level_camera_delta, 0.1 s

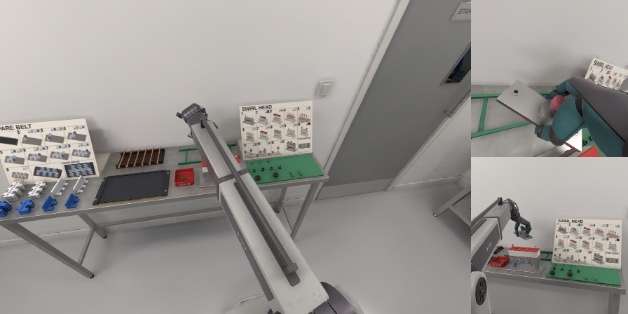R -151 600 790, -14 99 5, 50 3 87, 49, tips 16 14 123, 24 78 123, 7 78 123, -8 29 64, -17 31 56. Base. Head -12 43. Camera 786, 0 68 73, 100 0 0

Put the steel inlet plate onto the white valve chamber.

R525496467500477501485t505549477i497471494m498471490r500500499l501500501 B500500500
